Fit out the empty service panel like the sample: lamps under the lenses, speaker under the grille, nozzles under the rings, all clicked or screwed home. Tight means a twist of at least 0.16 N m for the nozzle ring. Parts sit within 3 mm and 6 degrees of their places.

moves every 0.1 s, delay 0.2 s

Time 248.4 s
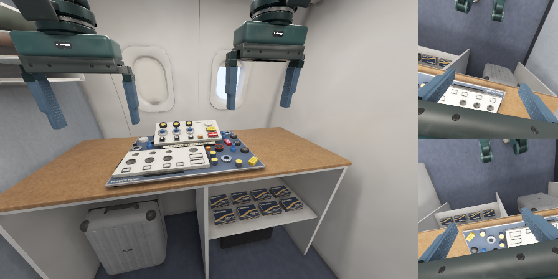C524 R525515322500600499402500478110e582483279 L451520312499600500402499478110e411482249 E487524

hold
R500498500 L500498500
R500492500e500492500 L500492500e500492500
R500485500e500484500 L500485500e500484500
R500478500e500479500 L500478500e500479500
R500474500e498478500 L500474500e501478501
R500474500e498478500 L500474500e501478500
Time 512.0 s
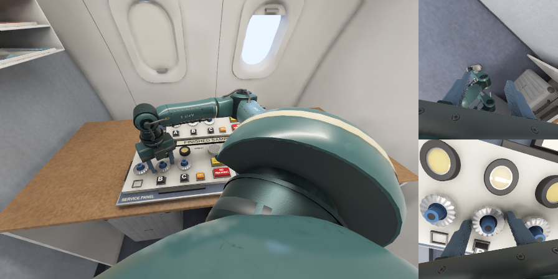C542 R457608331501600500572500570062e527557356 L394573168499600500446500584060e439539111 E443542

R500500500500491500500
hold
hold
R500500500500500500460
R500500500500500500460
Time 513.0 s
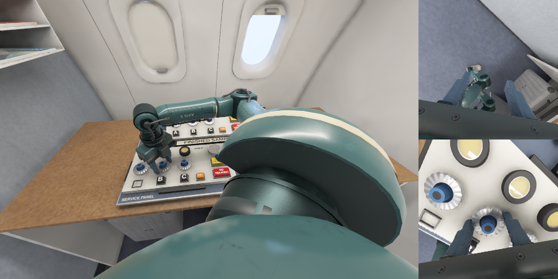C542 R457608331501600500557500582052e527557356 L394573168499600500446500584060e439539111 E443542

R500500500500544500500
R500500500500545500500
R500500500500541500500
R500500500500535500500
R500500500500529500500
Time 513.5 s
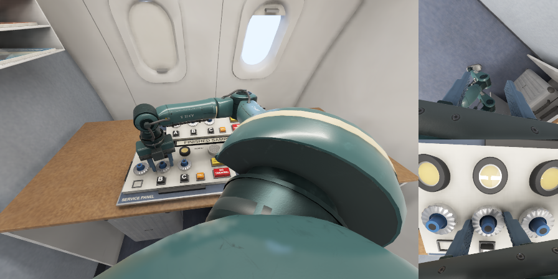C542 R457609331501600500597499524052e527558356 L394573168499600500446500584060e439539111 E443542

R500500500500525500500
R500500500500522500500
R500500500500519500500
R500500500500515500500
R500500500500511500500
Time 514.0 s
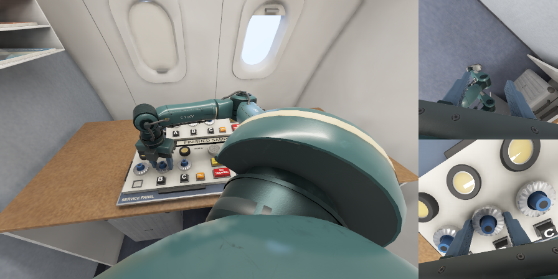C542 R457609331501600500598499480052e527559355 L394573168499600500446500584060e439539111 E443542

hold
hold
hold
R500500500500501500510
hold
hold
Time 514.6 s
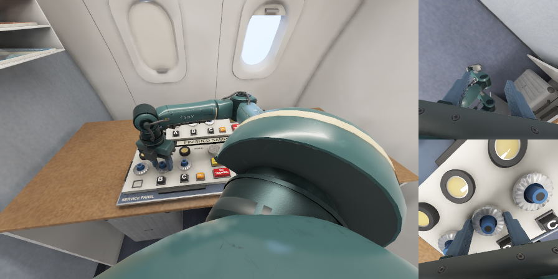C542 R457609331501600500596499471052e527559355 L394573168499600500446500584060e439539111 E443542

hold
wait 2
R500494500
R500486501500499500500
R496479506500498500500e498489503
R491476514500495500500
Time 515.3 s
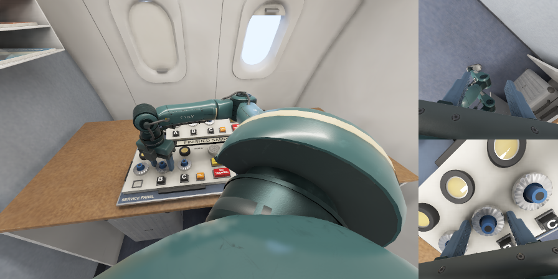C542 R457607331501600500596499471062e527558355 L394573168499600500446500584060e439539111 E443542

R485478527498483500500
R481482537497470500500
R481487540497462500500
R484490538497459500500
R487493536497459499500
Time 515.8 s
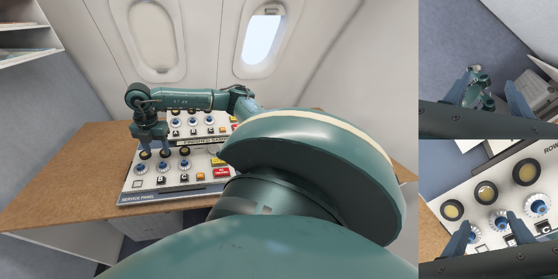C542 R450596344501600497600499501062e522553356 L394573168499600500446500584060e439539111 E443542

R489496536497458499500
R491498535497458498500
R491499535498459498500
R492500537498458498500
R493503538499458497500
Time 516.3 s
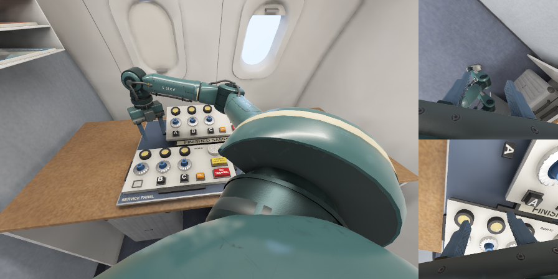C542 R444593363508599492572500569062e512550355 L394573168499600500446500584060e439539111 E443542

R495505539500460497500
R497509539500463497500
R502513534500469498500
R506517526501476498500
R508516515501485499500
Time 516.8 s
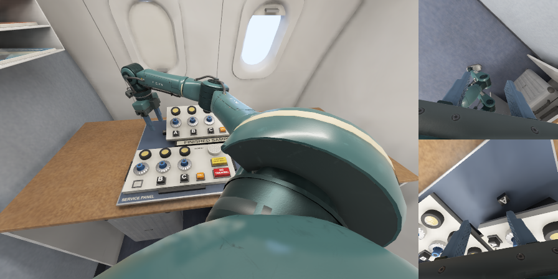C542 R442596383516599497511501599062e500547352 L394573168499600500446500584060e439539111 E443542

R506512505501492499500
R504506501
R502503500500499500500
hold
hold
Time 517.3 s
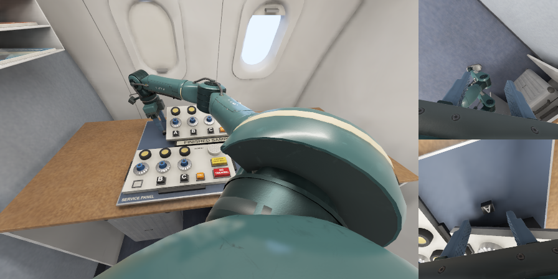C542 R445602388518598502491500600062e501549353 L394573168499600500446500584060e439539111 E443542

hold
R500507500500496500473
R499514500500492500500
R499519500500493500500
R499520500500495500500
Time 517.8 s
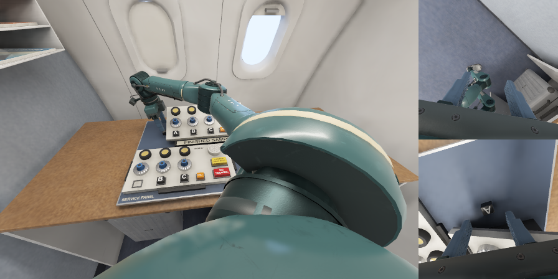C542 R445605388518598502486500599050e501550353 L394573168499600500446500584060e439539111 E443542

R500517501
R499511501
R499505500
hold
hold
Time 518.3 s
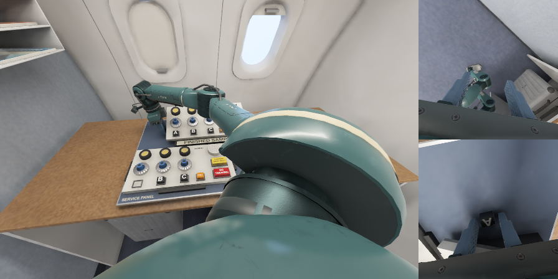C542 R444612388518598503481501598035e501553352 L394573168499600500446500584060e439539111 E443542

hold
R500500500500500500464
hold
hold
hold
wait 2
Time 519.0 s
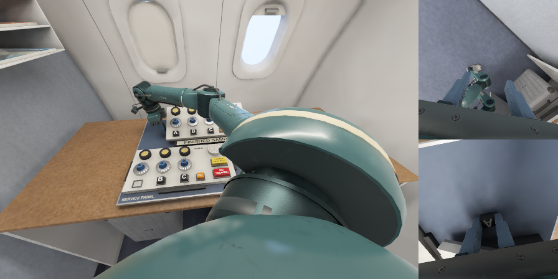C542 R444612388518598503481500598023e501553352 L394573168499600500446500584060e439539111 E443542

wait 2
R500493500
R500484500
R500476500
R500472498500499500500
R500476490500498500500
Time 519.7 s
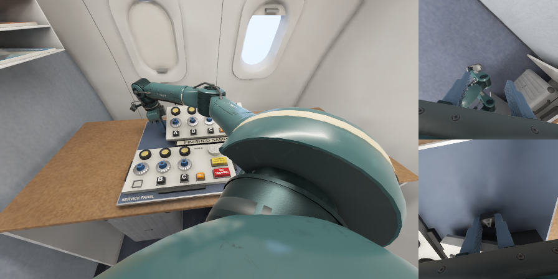C542 R444607388518598503481500598022e501551353 L394573168499600500446500584060e439539111 E443542

R499482478500495500500
R498486463500487500500
R497486452500478500500
R497488443499469499500
R497490439499462499500
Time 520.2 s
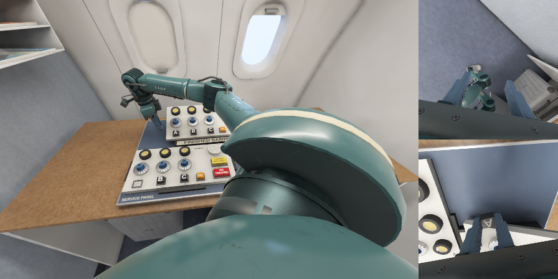C542 R443596374517598507463499593022e507548355 L394573168499600500446500584060e439539111 E443542

R496493438500458499500
R495495438500456500500e497492500
R495499437499456500500e493490499
R495503437499457499500e487495497
R495509439499461499500
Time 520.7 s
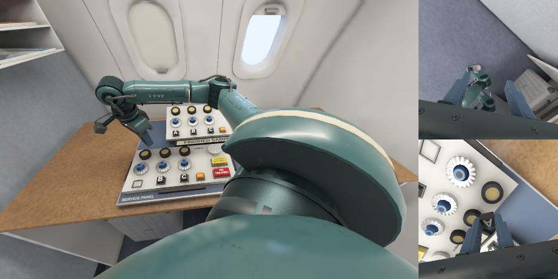C542 R441593342508598517410500544022e508545355 L394573168499600500446500584060e439539111 E443542

R496515445499467499500
R497519456499476500500
R497521469500484500500
R498519482500491500500
R499514491499496500500
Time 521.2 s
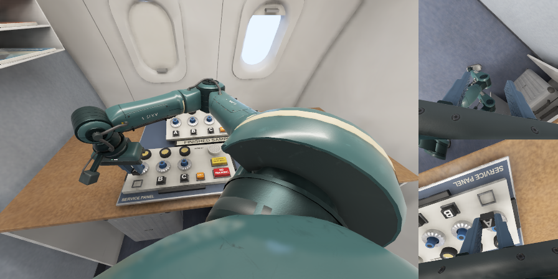C542 R439600317500598518400501492022e499549352 L394573168499600500446500584060e439539111 E443542

R500508497499499500500
hold
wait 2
R499501501
R498503501
R499504500
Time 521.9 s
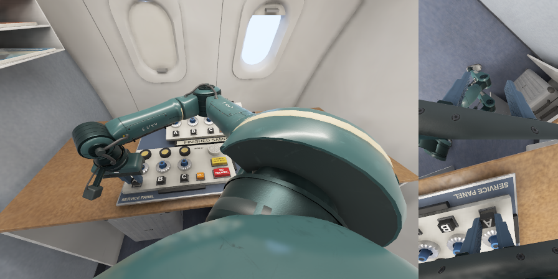C542 R439604314499598517401501488022e498551351 L394573168499600500446500584060e439539111 E443542

R500504499
R500505500
R500505500
hold
hold
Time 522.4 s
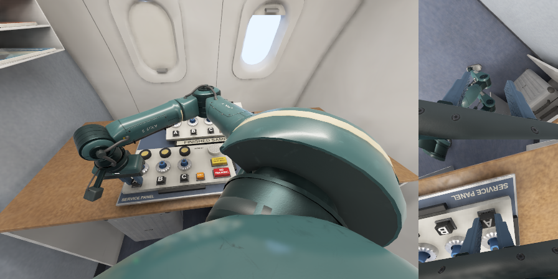C542 R439607315499598517401501488022e498552351 L394573168499600500446500584060e439539111 E443542

hold
hold
R500504500
R500507500
R500508500
R500509500500500500500
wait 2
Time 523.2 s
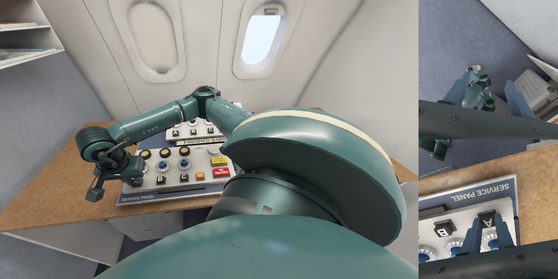C542 R438607315499598518401501489022e498552351 L394573168499600500446500584060e439539111 E443542

R500506500
R500503500
R500501500
R500499500
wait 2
R500499500500500500510
R500499500500500500509
hold
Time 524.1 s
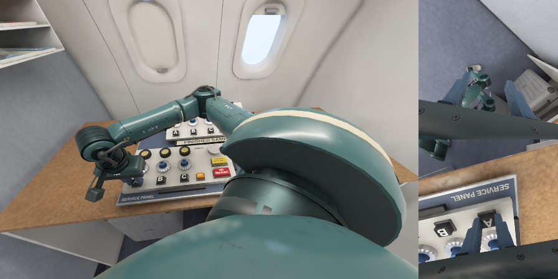C542 R439607315499598517401501488022e498552351 L394573168499600500446500584060e439539111 E443542

hold
hold
hold
R500493500500500500528
R502485501
R513478506500503500500
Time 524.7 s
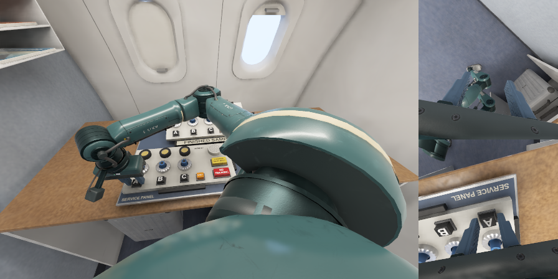C542 R439606315499598517401501488035e498552351 L394573168499600500446500584060e439539111 E443542

R527474513499506500500
R540473519498510500500
R548472522497514500500
R550475522497517500500
R549478522497519500500
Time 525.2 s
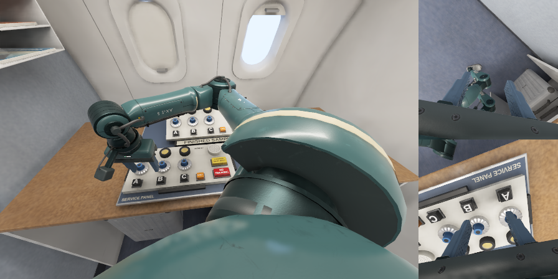C542 R454592322501599515400500502059e514546356 L394573168499600500446500584060e439539111 E443542

R547480522496519500500
R546482521496519500500
R545484521496519501500
R545485521496519501500
R546485521496519501500
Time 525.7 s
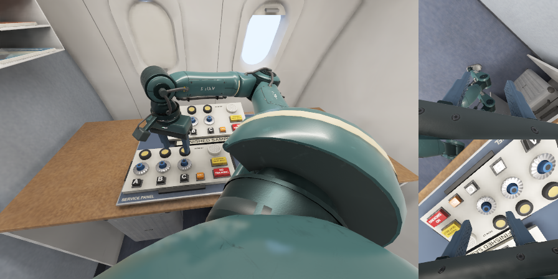C542 R479582333503600508407500536059e546541355 L394573168499600500446500584060e439539111 E443542

R548485522497519501500
R550487524498518501500
R550489524498517501500
R545492521498513501500e542502467
R537496518499509501500
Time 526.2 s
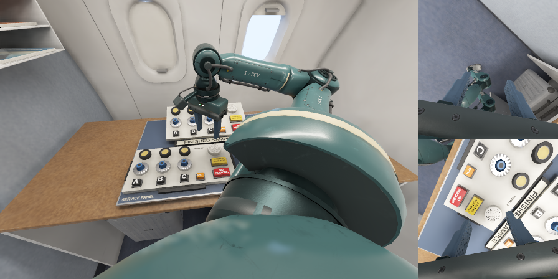C542 R504575344502600501423500564059e576538340 L394573168499600500446500584060e439539111 E443542

R526500513499506500500
R517502508
R508502504500501500500
hold
hold
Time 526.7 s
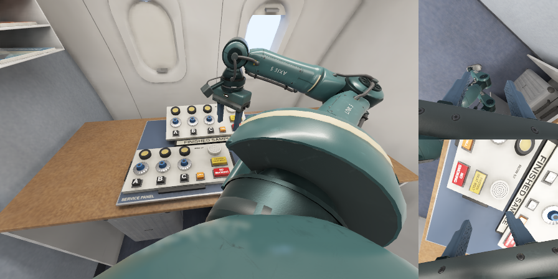C542 R517574350500600499430501572059e586539330 L394573168499600500446500584060e439539111 E443542

hold
hold
hold
hold
hold
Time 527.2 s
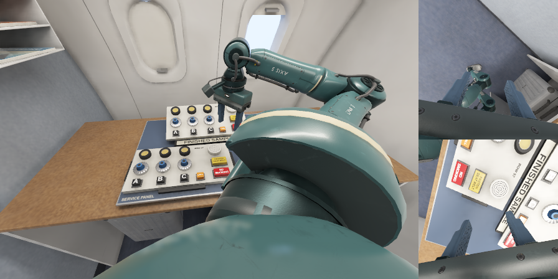C542 R517574350500600500430500572059e586539330 L394573168499600500446500584060e439539111 E443542

hold
hold
hold
hold
hold
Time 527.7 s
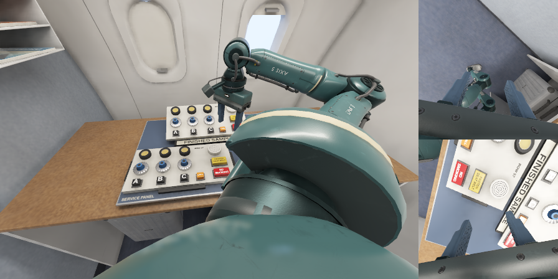C542 R517574350500600500430500572059e586539330 L394573168499600500446500584060e439539111 E443542

done
